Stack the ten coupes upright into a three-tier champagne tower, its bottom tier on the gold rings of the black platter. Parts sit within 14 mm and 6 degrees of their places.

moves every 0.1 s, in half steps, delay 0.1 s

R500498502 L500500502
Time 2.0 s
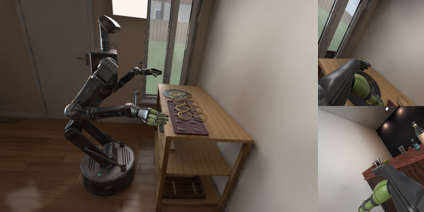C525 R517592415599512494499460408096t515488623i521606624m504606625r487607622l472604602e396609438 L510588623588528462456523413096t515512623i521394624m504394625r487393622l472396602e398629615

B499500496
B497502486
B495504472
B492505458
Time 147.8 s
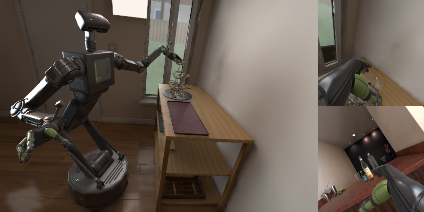C525 R422592347580512442450460423096t515488623i521606624m504606625r487607622l472604602e332609431 L563557647568561459449500414083t515503625i522400626m504409625r487408622l472407608e462575620

L500496498
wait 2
L504498494
L510500492t502479502i498512503
L518506489500500502500
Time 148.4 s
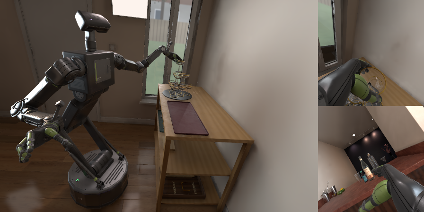C525 R422592347580512442450460423096t515488623i521606624m504606625r487607622l472604602e332609431 L563557647568561459449500414083t515503625i522400626m504409625r487408622l472407608e462575620

L521508487
L518512489
L510514494
L504512496
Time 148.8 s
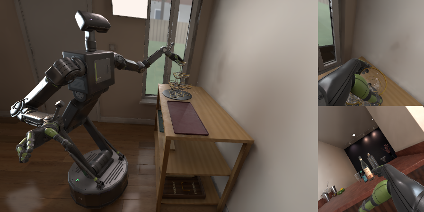C525 R422592347580512442450460423096t515488623i521606624m504606625r487607622l472604602e332609431 L567560645567561459448499414085t515505625i521400626m503410626r487408622l472407608e464574618

L500508496t501481502i499509502m501506500
L498504496t500493501i500503501m500502500
L500504496t500501500i500499500m500499500r500499500l500499500
Lt500503500i500498500m500497500r500497500l500497499
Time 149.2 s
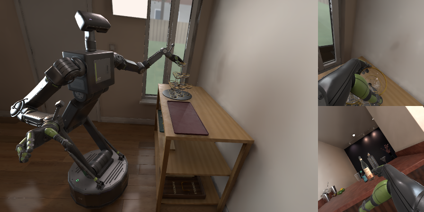C525 R422592347580512442450460423096t515488623i521606624m504606625r487607622l472604602e332609431 L567562645568561459449500414085t516505625i521400626m504410626r487408622l472407608e464576618

Lt500504500m500495500r500494500l500495498
Lt499505499i499498500m500484500r500489500l500491495
Li499497499m500486500l500492496
L500498498r500492500l500493496
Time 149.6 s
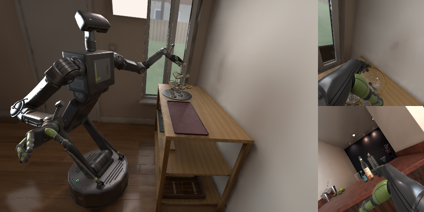C525 R422592347580512442450460423096t515488623i521606624m504606625r487607622l472604602e332609431 L568562644568561459449500414095t516510624i521397625m504403626r487402622l472402606e464576618

Li500498499r500495500
hold
L498496498i500497499l499498499
L492490502i500496499
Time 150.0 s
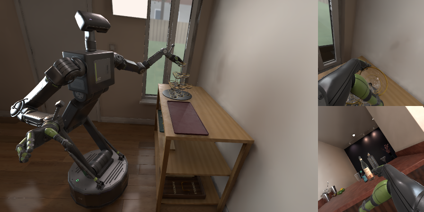C525 R422592347580512442450460423096t515488623i521606624m504606625r487607622l472604602e332609431 L568562644568561459449499414096t515513623i521397625m504393626r487393622l473397603e464576618

L480482507t500499500
L459472514i500499499
L439464519
L419462518
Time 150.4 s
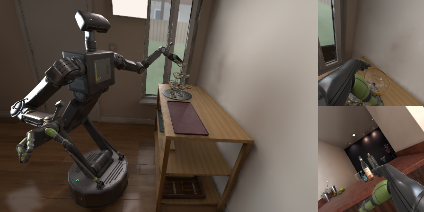C525 R422592347580512442450460423096t515488623i521606624m504606625r487607622l472604602e332609431 L561559647568561459449499414096t515512623i521396625m504393626r487393622l472396602e462576619

L405468514i500497499
L404480506
L412488502
L436494499
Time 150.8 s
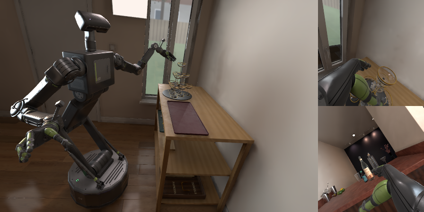C525 R422592347580512442450460423096t515488623i521606624m504606625r487607622l472604602e332609431 L542553650568561459449500414096t515512623i521396625m504393626r487393622l472396602e455581621

L460496496
L482498495
L496500496
L502500498
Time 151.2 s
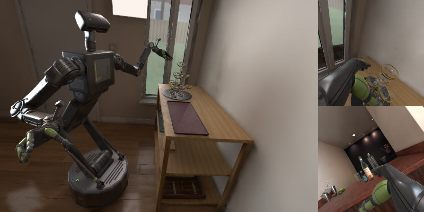C525 R422592347580512442450460423096t515488623i521606624m504606625r487607622l472604602e332609431 L534552650568561459449500414096t515512623i521395625m504393626r487393622l472396602e454585621

hold
hold
hold
hold
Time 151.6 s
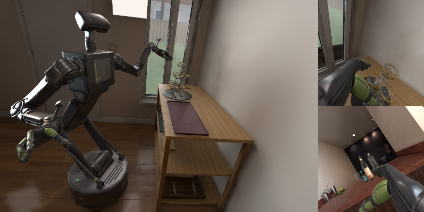C525 R422592347580512442450460423096t515488623i521606624m504606625r487607622l472604602e332609431 L534552650568561459449499414096t515512623i521395625m504393626r487393622l472396602e454585621

hold
hold
hold
hold
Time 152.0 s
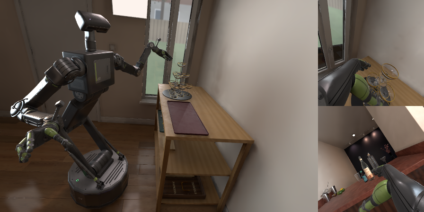C525 R422592347580512442450460423096t515488623i521606624m504606625r487607622l472604602e332609431 L534552650568561459449499414096t515512623i521395625m504393626r487393622l472396602e454585621

hold
hold
hold
hold
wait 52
done
